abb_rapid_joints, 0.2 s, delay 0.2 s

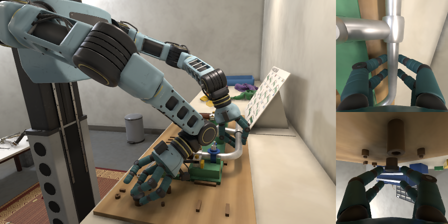R joints 75 12 -128 65 -76 107 -81, 343 -244 54, -62 -61 -50, 70 -71 -1, 35, tips 18 -25 131, 19 26 131, -19 26 131, -19 -26 131. L joints 67 21 -90 76 -130 65 64, 580 64 67, 37 -1 -93, 93 -1 37, 15, tips 18 16 130, 19 -15 130, -19 -14 130, -19 16 130. Torso joints 748. Base. Camera 564 -635 364, -30 92 -26, 95 30 -6
T_ROB_R: MoveAbsJ [75.4,12.2,-128.0,64.9,-75.9,106.7,-81.2], vmax, fine, tool0;
T_ROB_R: g_MoveTo 34.6;
T_ROB_R: Set_thumb [18.4,-25.1,130.8];
T_ROB_R: Set_index [18.6,25.7,131.2];
T_ROB_R: Set_middle [-18.6,25.6,131.2];
T_ROB_R: Set_ring [-18.6,-25.8,130.9];
T_ROB_L: MoveAbsJ [66.6,20.9,-90.3,76.0,-129.5,64.9,63.5], vmax, fine, tool0;
T_ROB_L: g_MoveTo 14.6;
T_ROB_L: Set_thumb [18.4,16.1,129.6];
T_ROB_L: Set_index [18.6,-14.7,129.6];
T_ROB_L: Set_middle [-18.6,-14.3,129.9];
T_ROB_L: Set_ring [-18.6,16.2,129.9];
Set_torso [747.9];
Set_base [0.0,0.0,0.0];

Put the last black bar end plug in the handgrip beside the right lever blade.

T_ROB_R: MoveAbsJ [75.4,12.2,-128.0,64.9,-75.9,106.7,-81.3], vmax, fine, tool0;
T_ROB_R: g_MoveTo 11.4;
T_ROB_R: Set_thumb [18.3,-14.2,128.3];
T_ROB_R: Set_index [18.6,9.3,126.2];
T_ROB_R: Set_middle [-18.6,9.2,126.2];
T_ROB_R: Set_ring [-18.6,-10.2,126.8];
T_ROB_L: MoveAbsJ [66.6,20.8,-90.3,75.7,-129.5,64.8,63.4], vmax, fine, tool0;
T_ROB_L: g_MoveTo 0.0;
T_ROB_L: Set_thumb [18.4,-4.9,119.5];
T_ROB_L: Set_index [18.6,17.2,109.8];
T_ROB_L: Set_middle [-18.6,19.2,108.4];
T_ROB_L: Set_ring [-18.6,-18.6,107.3];
